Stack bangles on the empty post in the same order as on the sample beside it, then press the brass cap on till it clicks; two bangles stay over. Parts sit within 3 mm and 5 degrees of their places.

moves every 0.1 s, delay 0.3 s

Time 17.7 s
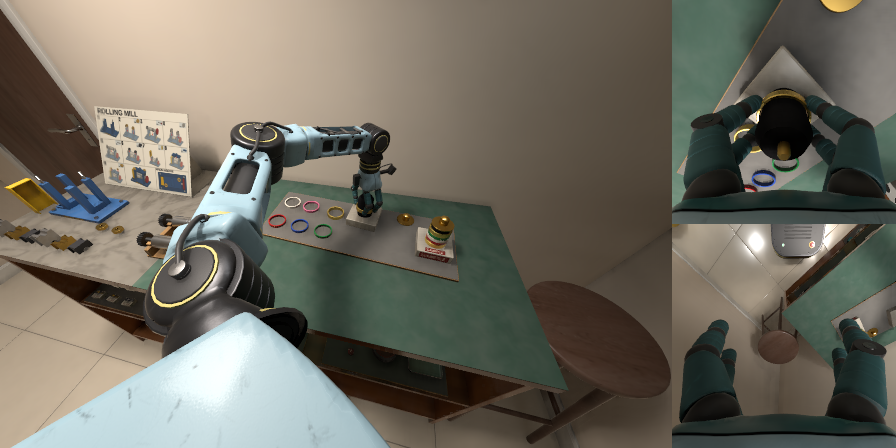C544 R586517257500600500441500581111t519434631i519566631m481566631r481434631e569493189 L524619394500600500538500407042t519529631i519470631m481471631r481529631e464550348 E554544

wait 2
Lt500494499i500511498m500512498r500489498
Lt500498499i500504499m500504499r500496499
Lt500501500i500499500m500499500r500501500
Lt500503500i500497500m500497500r500503500
Lt500505500i500495500m500495500r500505500
Lt500508500i500492500m500492500r500508500
Li500494500r500506500
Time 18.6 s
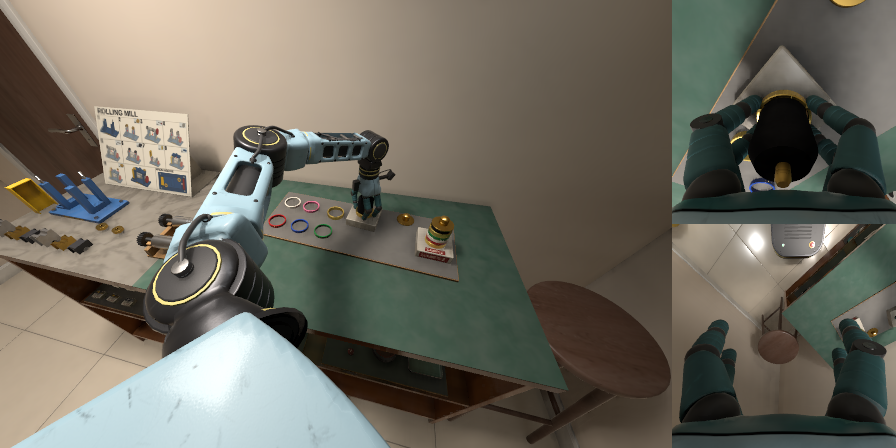C544 R586517257500600500441500581111t519434631i519566631m481566631r481434631e569493189 L524621394500600500538500407047t519532631i519468631m481468631r481532631e464550348 E554544

Lt500503500m500496500
L500497498i500499500m500499500r500501500
L500486498500501500500e502493500
L499471499
L494454498500502500500
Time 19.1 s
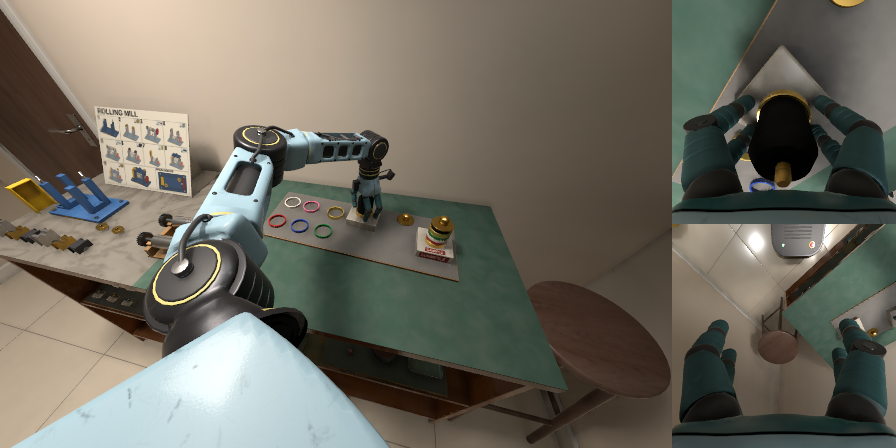C544 R586517257500600500441500581111t519434631i519566631m481566631r481434631e569493189 L524621394500600500538500407060t519538631i519462631m481462631r481538631e464550348 E554544

L486444497
L471447496500502501500
L455457496500502501500
L442474496500502501500
L434490495499502501500
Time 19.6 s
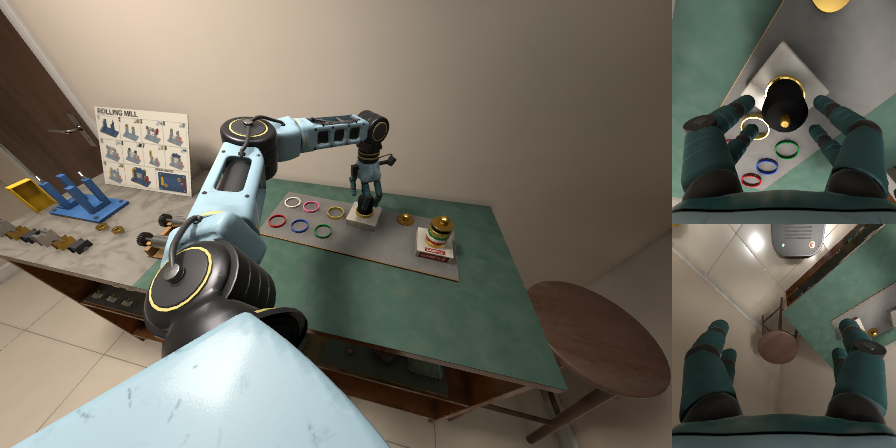C544 R586517257500600500441500581111t519434631i519566631m481566631r481434631e568493189 L520604394501600500536500407060t519538631i519462631m481462631r481538631e458546348 E554544

L431503495499502501500
L431511494499502501500
L431516494
L431518494500502501500
L431519494e463527472
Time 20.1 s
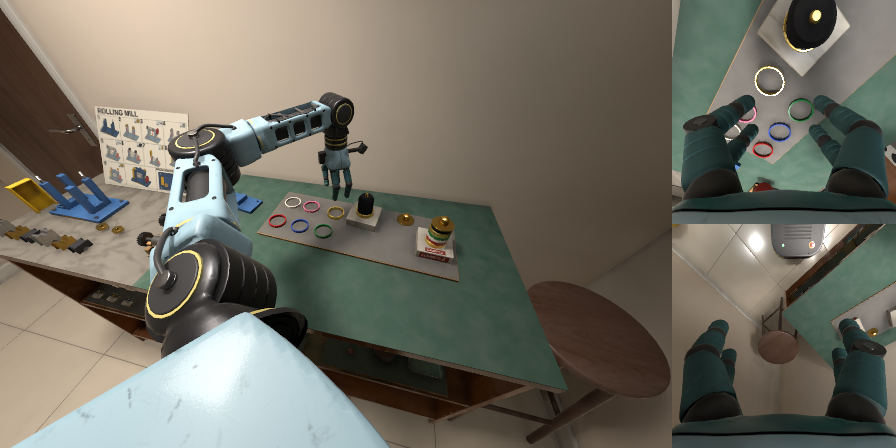C544 R586517257500600500441500581111t519434631i519566631m481566631r481434631e569493189 L492600393501600500532500405060t519538631i519462631m481462631r481538631e438551341 E554544

L432520494500502501500e467527471
L434522494499502501500
L437525494499502501500
L447526495500502501500
L460525496500502501500
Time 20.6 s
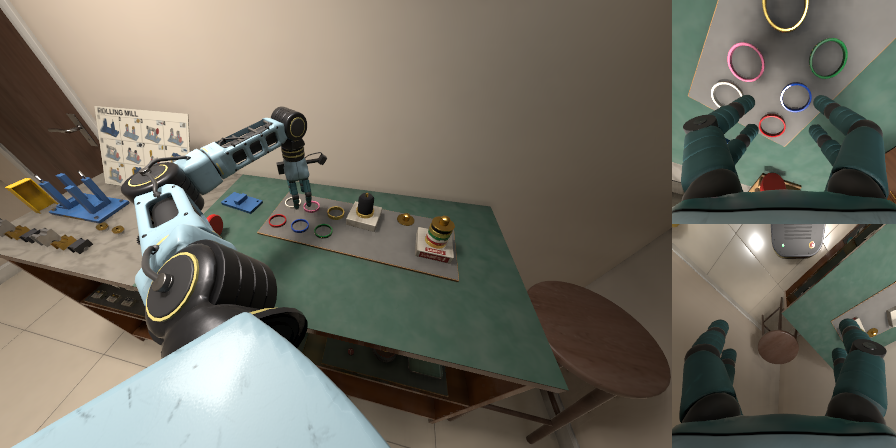C544 R586517257500600500441500581111t519434631i519566631m481566631r481434631e569493189 L467608391501600500530500405060t519538631i519462631m481462631r481538631e422562330 E554544

L477518497
L489509498
hold
hold
hold
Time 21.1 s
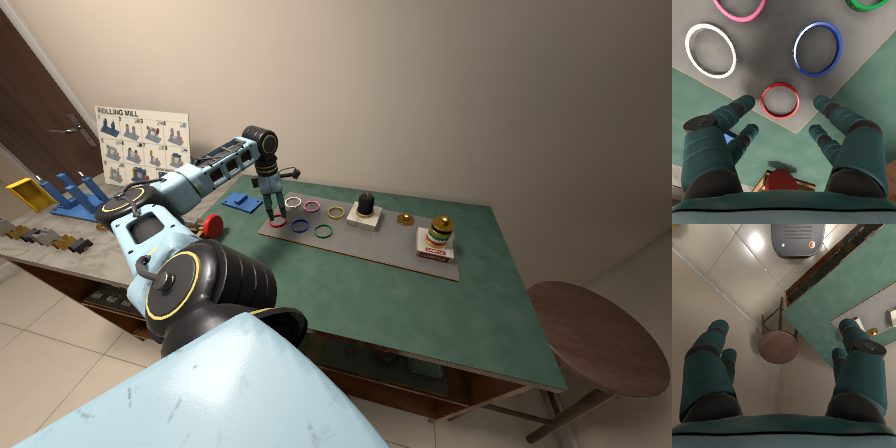C544 R586517257500600500441500581111t519434631i519566631m481566631r481434631e569493189 L451617390500600500528500404060t519538631i519462631m481462631r481538631e416566323 E554544

L498511500
L497522501e501504500
L497528502
L498527501
L499520500
L500514498
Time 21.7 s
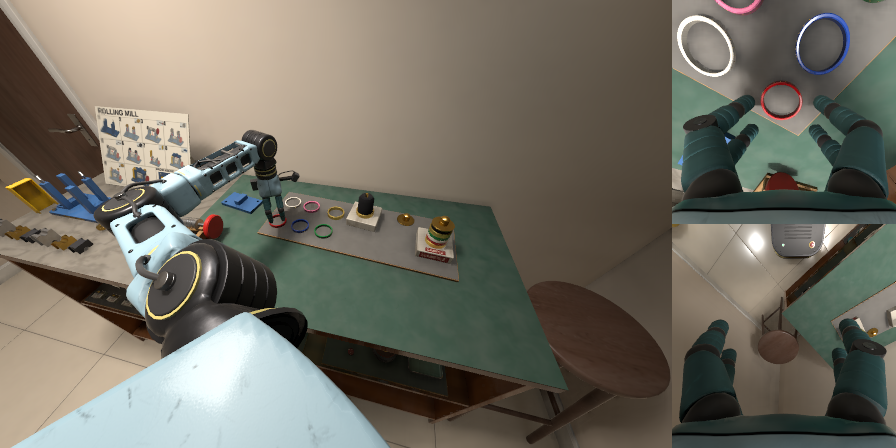C544 R586517257500600500441500581111t519434631i519566631m481566631r481434631e569493189 L451621391500600500528500404060t519538631i519462631m481462631r481538631e416567323 E554544

hold
hold
hold
hold
Lt499494500i500506500m500506500r500494500
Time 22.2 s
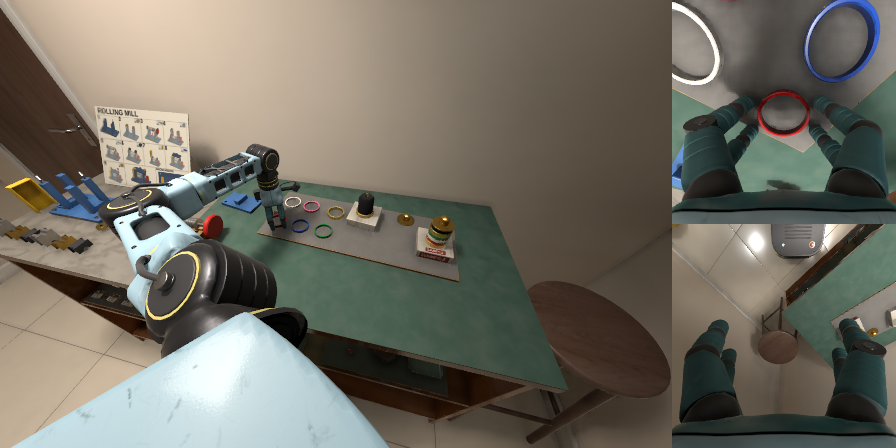C544 R586517257500600500441500581111t519434631i519566631m481566631r481434631e569493189 L450629391500600500528500404060t519538631i519462631m481462631r481538631e416567323 E554544

Lt499498500i500502500m500502500r500498500
Lt500495500i500508499m500508499r500491499
Lt500491499i500515498m500514498r500485498
Lt500488499i500518497m500518497r500482497
Lt500489498i500516497m500516497r500484497
L500497499
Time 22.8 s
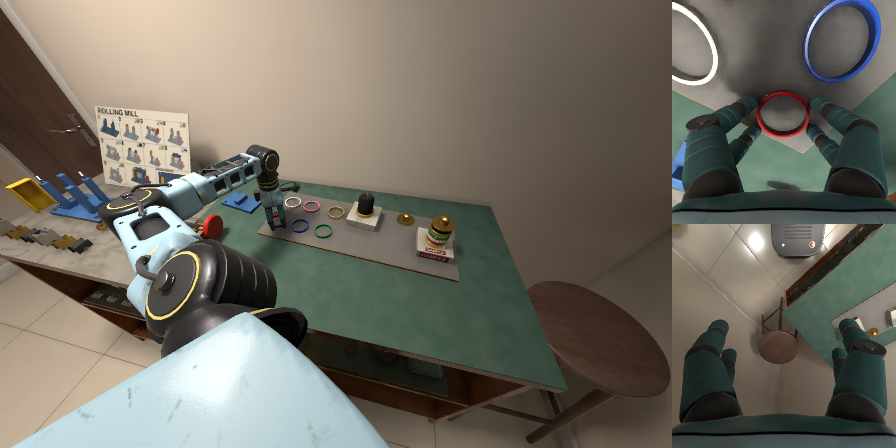C544 R586517257500600500441500581111t519434631i519566631m481566631r481434631e569493189 L450629391500600500528500404047t519532630i519469630m481469630r481531630e416567323 E554544

L502487499
L505474499
L515460499t500492499
L526453500500501500500
L538454500
L548458501
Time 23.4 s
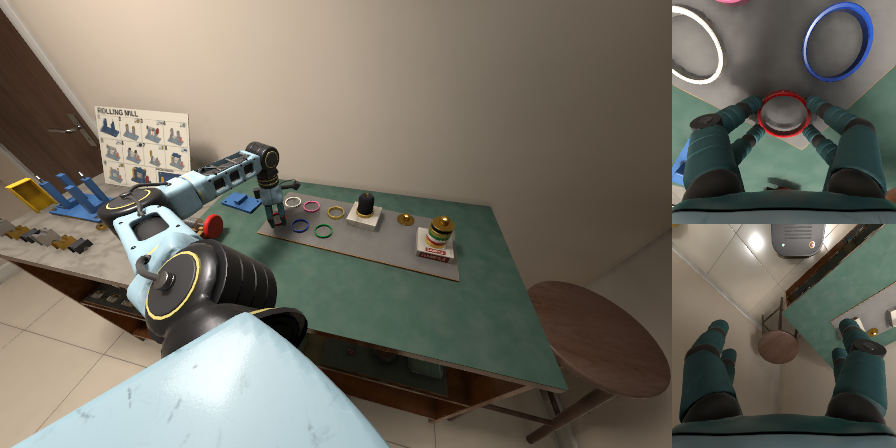C544 R586517257500600500441500581111t519434631i519566631m481566631r481434631e569493189 L451624391500600500528500404043t519530630i519471631m481471630r481529630e416566323 E554544

L555465501500501500500
L559471501
L561477501
L563480501500501499500
L564483501500502499500
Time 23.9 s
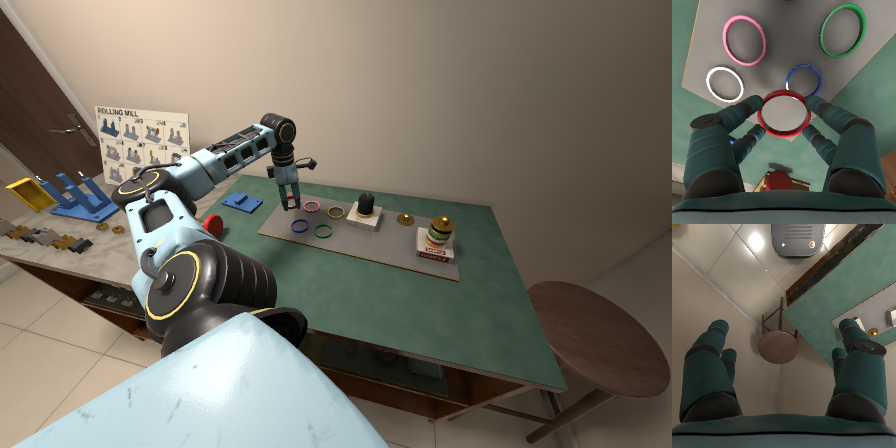C544 R586517257500600500441500581111t519434631i519566631m481566631r481434631e569493189 L471606392499600500527500404043t519530630i519471631m481471630r481529631e424559332 E554544

L564484501
L564485501e547475521
L564485501500501499500e550474518
L564487502
L561491502501501499500
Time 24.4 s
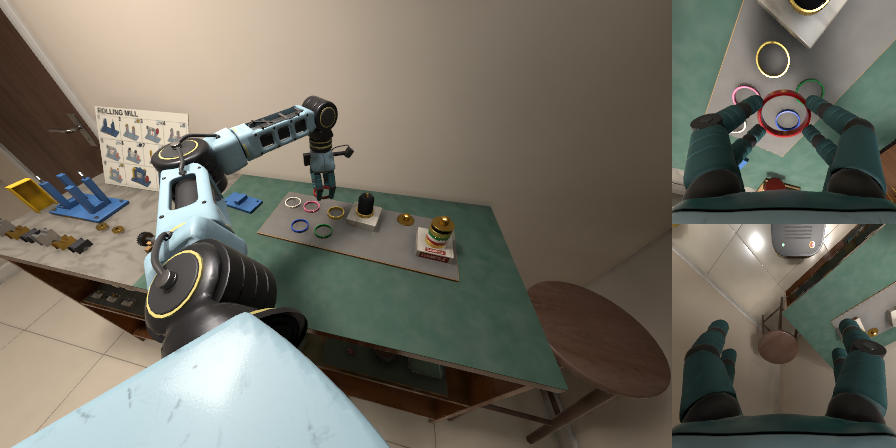C544 R586517257500600500441500581111t519434631i519566631m481566631r481434631e569493189 L495599393499600500525500403043t519530630i519471631m481471630r481529631e441550343 E554544

L551500501
L539507500501501499500
L523508499
L510505499
hold
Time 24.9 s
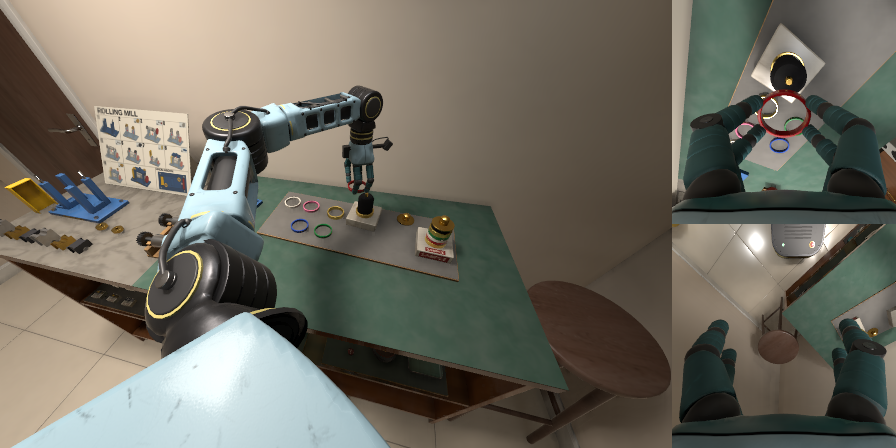C544 R586516257500600500441500581111t519434631i519566631m481566631r481434631e568493189 L520596394500600499524499403043t519530630i519471631m481471630r481529631e461543347 E554544

hold
hold
hold
L500507499
L500514499
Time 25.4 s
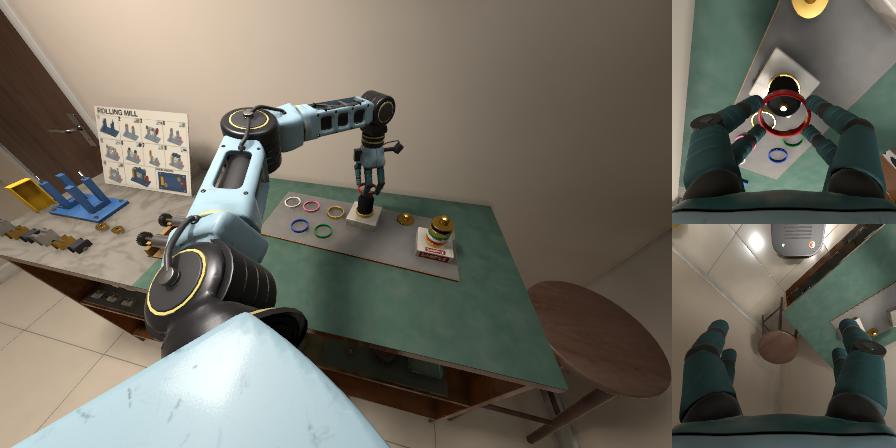C544 R586516257500600500441500581111t519434631i519566631m481566631r481434631e569493189 L524598394500600500524500403043t519530630i519471631m481471630r481529631e463543348 E554544

L499518499
L499518499
L499519499
L500521498
L500525498
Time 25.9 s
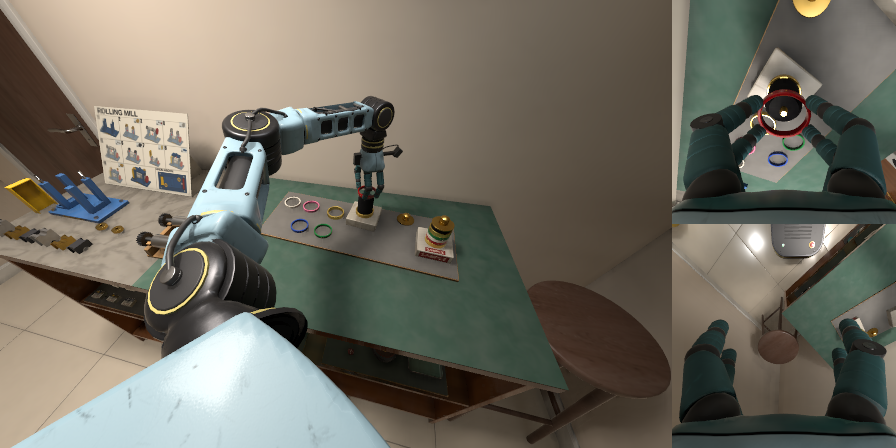C544 R586516257500600500441500581111t519434631i519566631m481566631r481434631e568493189 L524603394500600500524500403043t519530630i519471631m481471630r481529631e463545348 E554544

L500529498
L499527499
L499521499e505503501
L499512499e503500500
hold
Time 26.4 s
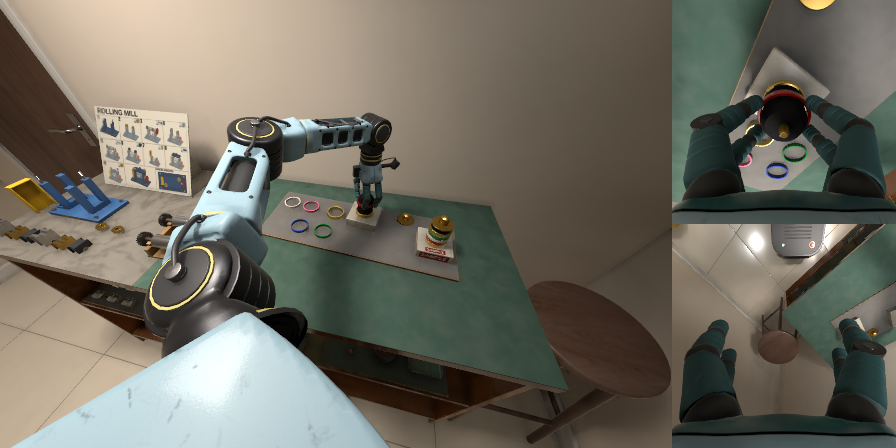C544 R586516257500600500441500581111t519434631i519566631m481566631r481434631e568493189 L524613394500600500524500403043t519530630i519471631m481471630r481529631e464548348 E554544

hold
hold
hold
Lt499494499i501511498m501510498r501489498
Lt500498500i500504500m500503500r500496500
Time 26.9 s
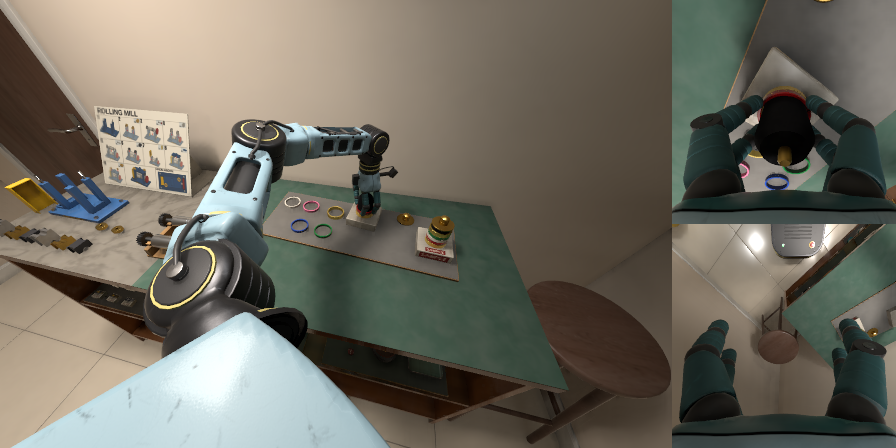C544 R586516257500600500441500581111t519434631i519566631m481566631r481434631e568493189 L524617394500600500524500403044t519530631i519470631m481471631r481530631e464548348 E554544

L500499498t500501500i500499500m500499500r500501500
Lt500503500i500497500m500497500r500503500
Lt500505500i500495500m500495500r500505500
Lt500508500i500492500m500492500r500508500
Lt500506500i500494500r500506500
Lt500503500m500496500
L500497499i500499500
L500486499500501500500
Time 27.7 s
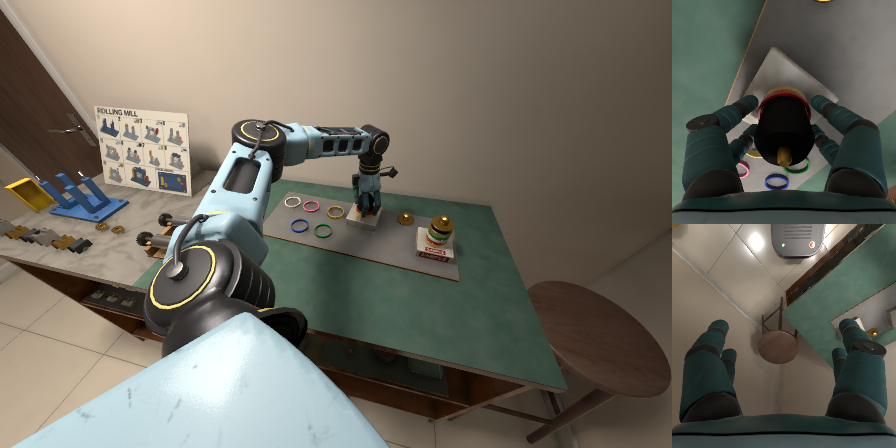C544 R586516257500600500441500581111t519434631i519566631m481566631r481434631e568493189 L524618394500600500524500403059t519538631i519463631m481463631r481537631e464548348 E554544

L499472499
L496456499
L490446501500501500500
L476448506
L461457511500501501500
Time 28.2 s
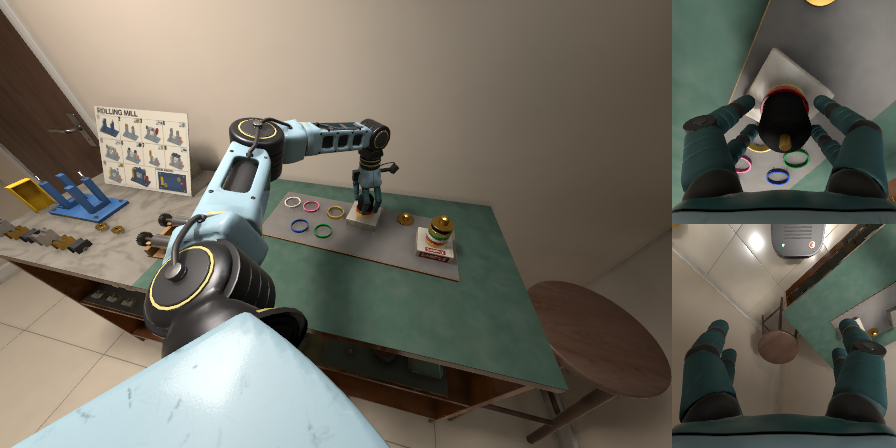C544 R586516257500600500441500581111t519434631i519566631m481566631r481434631e568493189 L524610395501600500523500403060t519538631i519462631m481462631r481538631e463546348 E554544

L448475515500501501500
L441491518
L438505519500501501500
L438513519
L439519518500501501500
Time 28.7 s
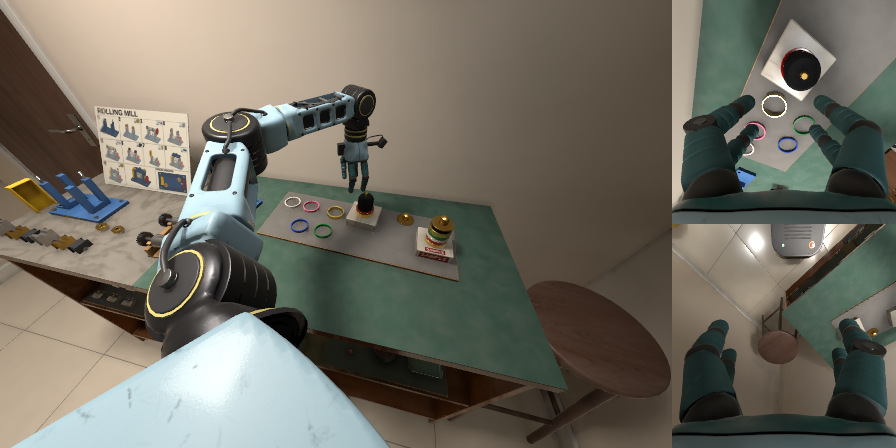C544 R586516257500600500441500581111t519434631i519566631m481566631r481434631e569493189 L508595400501600500521500402060t519538631i519462631m481462631r481538631e453545346 E554544

L440521518
L440522518500501501500
L440523518
L441525517501501501500
L444527516
